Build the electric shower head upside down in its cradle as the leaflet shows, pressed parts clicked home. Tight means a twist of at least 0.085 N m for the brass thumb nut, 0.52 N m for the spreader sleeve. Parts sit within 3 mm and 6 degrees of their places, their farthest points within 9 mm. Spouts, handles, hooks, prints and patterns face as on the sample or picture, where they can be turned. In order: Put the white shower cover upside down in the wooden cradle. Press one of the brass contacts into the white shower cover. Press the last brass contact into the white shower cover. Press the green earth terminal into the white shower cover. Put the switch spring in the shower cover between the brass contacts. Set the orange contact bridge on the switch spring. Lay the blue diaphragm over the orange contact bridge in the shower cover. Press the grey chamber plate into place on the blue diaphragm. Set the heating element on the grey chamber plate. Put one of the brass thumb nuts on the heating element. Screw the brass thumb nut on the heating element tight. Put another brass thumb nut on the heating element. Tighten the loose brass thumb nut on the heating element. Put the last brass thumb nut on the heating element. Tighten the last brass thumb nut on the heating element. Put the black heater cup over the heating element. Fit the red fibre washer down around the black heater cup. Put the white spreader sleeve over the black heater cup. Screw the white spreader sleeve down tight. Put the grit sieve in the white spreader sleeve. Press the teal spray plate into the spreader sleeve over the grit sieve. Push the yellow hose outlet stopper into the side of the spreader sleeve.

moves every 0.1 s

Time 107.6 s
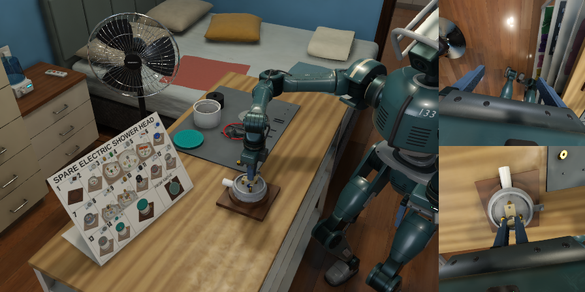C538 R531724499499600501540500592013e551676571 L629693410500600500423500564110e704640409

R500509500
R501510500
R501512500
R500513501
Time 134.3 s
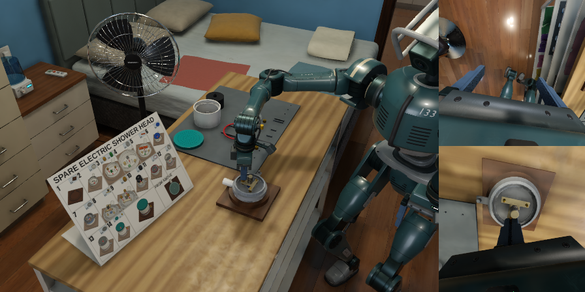C538 R525727502500600500482500402004e551677572 L629693410500600500423500564110e704640409

R499505501501563500500
R499505501501563501500
R499505501501563501500
R499505501501563501500
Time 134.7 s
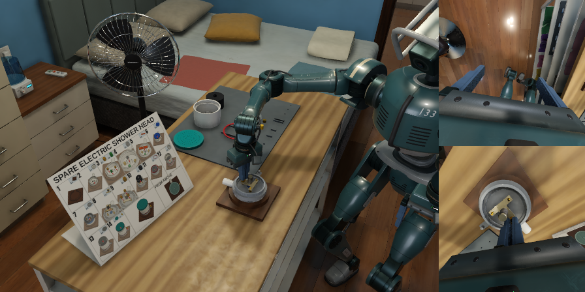C538 R525728502499600501412500452004e551677572 L629693410500600500423500564110e704640409

R499505501500563501500
R500505501500562501500
R500505501500563500500
R499505501501563500500e500500499
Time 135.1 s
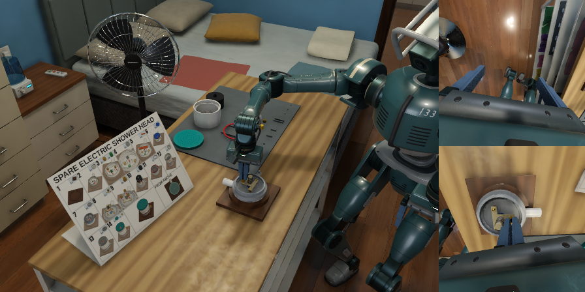C538 R525728502499600501408499539004e551678572 L629693410500600500423500564110e704640409

R499505501501563500500
R499505501501563501500
R499505501500562501500
R499505501500563501500
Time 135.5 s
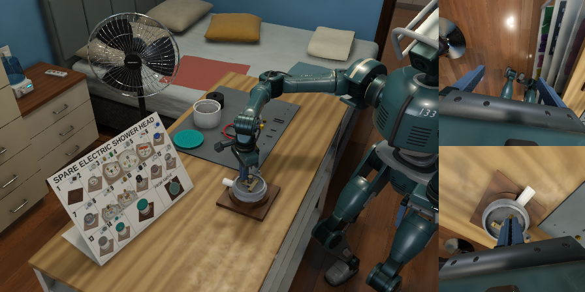C538 R525728502500600501472499596004e551678572 L629693410500600500423500564110e704640409

R499505501501563501500
R499505501501563500500
R500505501501562500500
R500505501501563500500
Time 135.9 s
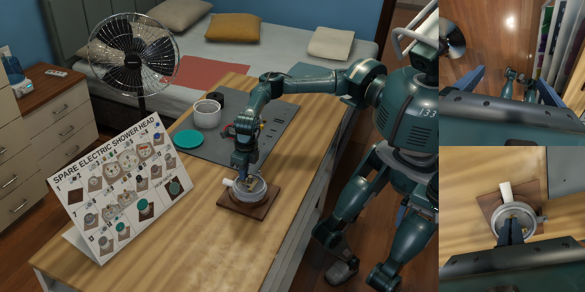C538 R525728502500600501557500582004e551679572 L629693410500600500423500564110e704640409

R500505501501563500500e500499500
R499505501501562501500e500499500
R499505501501559501500
R500505501500539500500
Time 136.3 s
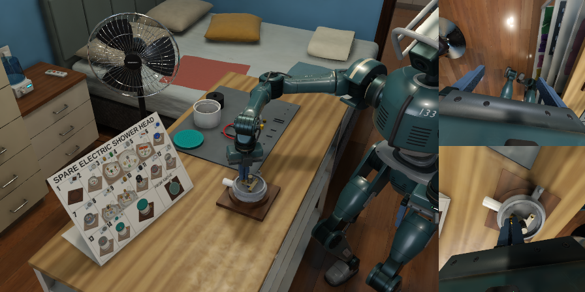C538 R525728502499600501600501508004e551679572 L629693410500600500423500564110e704640409

hold
hold
R500505501501501500500
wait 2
R500501501
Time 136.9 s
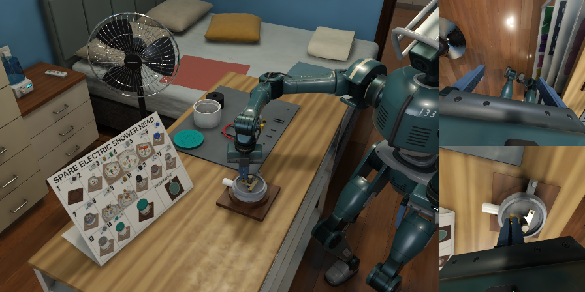C538 R525728502499600501600501495004e551679572 L629693410500600500423500564110e704640409

R500499501501497499500
R500498501500476499500
R500498500500453500500
R500499500500441500500
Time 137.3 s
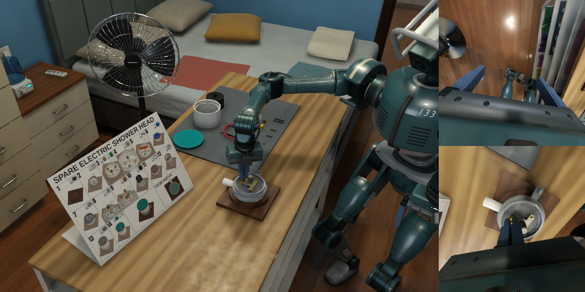C538 R525727503500600501596500529004e551679572 L629693410500600500423500564110e704640409

R500500500500439499500
R500500500500439499500
R500500500500439499500
R500501500500438499500
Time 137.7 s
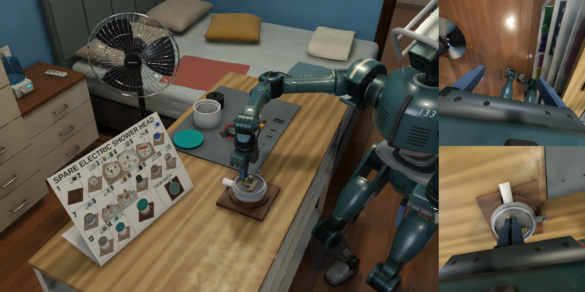C538 R525727503500600501538499593004e551679572 L629693410500600500423500564110e704640409

R500501500500438499500
R500500500500439499500
R500500500500439499500
R500500500500438499500
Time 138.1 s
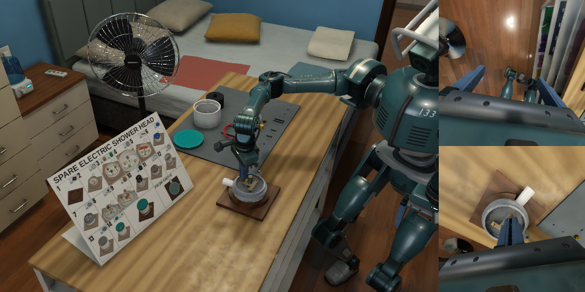C538 R525727503500600502451498587004e551678572 L629693410500600500423500564110e704640409

R500500500499439499500
R500500500499439499500
R500500500500439500500e500497501
R500500500500439500500
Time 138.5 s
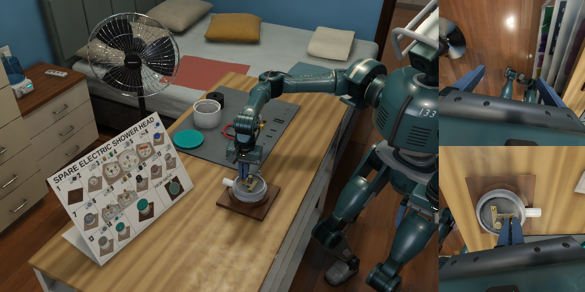C538 R525727503500600501401499516004e551678572 L629693410500600500423500564110e704639409

R500500500500439499500
R500500500500439499500
R500500500500439499500
R500500500500438499500
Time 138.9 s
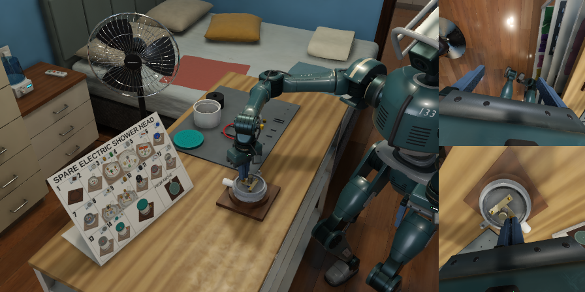C538 R525727503500600501426501433004e551677572 L629693410500600500423500564110e704639409

R500500500500439499500
R500500500500439499500
R500501500500443499500
R500503500500463500500
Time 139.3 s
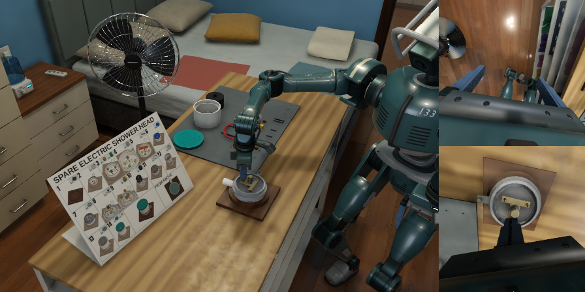C538 R525727503500600501503501400004e551677572 L629693410500600500423500564110e704639409

R500506500500490500500
R500505500500522500500e500498501
R500505500500548500500
R499505500500560500500
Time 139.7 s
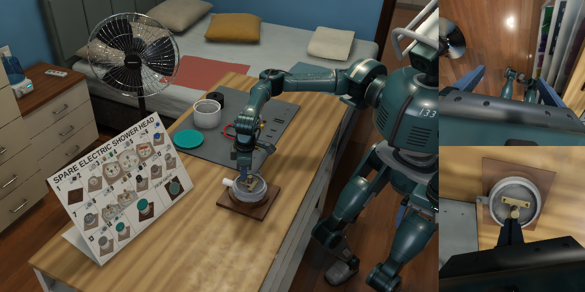C538 R525728502499600501482501402004e551677572 L629693410500600500423500564110e704640409

R499505500500563500500
R499505500501563501500
R500505501501563501500
R500505501500563501500
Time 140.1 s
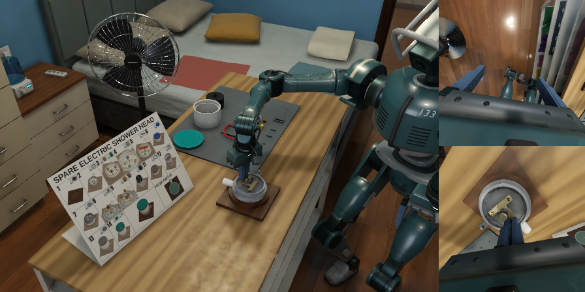C538 R525728502499600501412500452004e551677572 L629693410500600500423500564110e704640409

R500505501500563500500
R500505501500563500500
R500505500501563500500
R499505500501563500500
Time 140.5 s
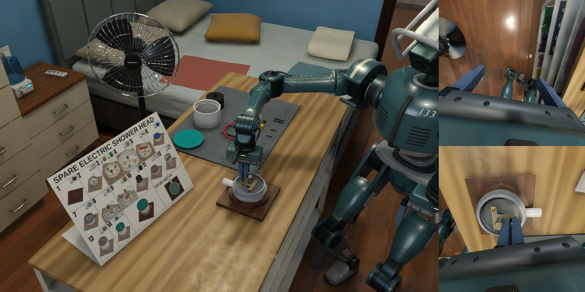C538 R525728502500600501408499539004e551678572 L629693410500600500423500564110e704640409

R499505500501562501500
R499505501500563501500
R500505501500563501500e500501501
R500505501501563500500
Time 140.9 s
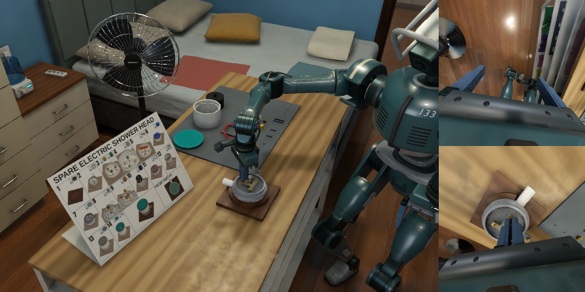C538 R525728502499600501473499596004e551679572 L629693410500600500423500564110e704640409

R499505501501562500500
R499505500501563501500
R499505501501563501500
R500505501500563501500
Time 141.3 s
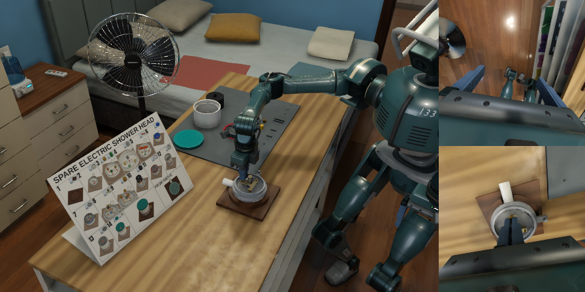C538 R525728502500600501558500582004e551680572 L629693410500600500423500564110e704640409

R500505501500563501500
R499505501501563500500
R499505501501558500500e500500499
R499505501501538500500
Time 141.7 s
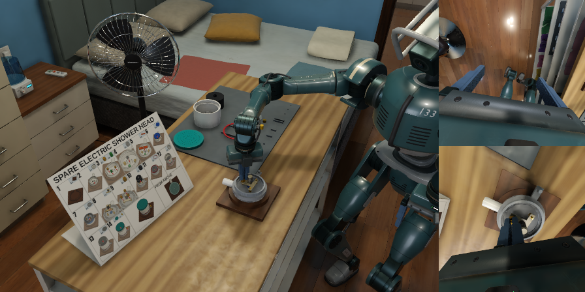C538 R525728502499600501600500508004e551680572 L629693410500600500423500564110e704640409

hold
hold
R500505501500501500500
hold
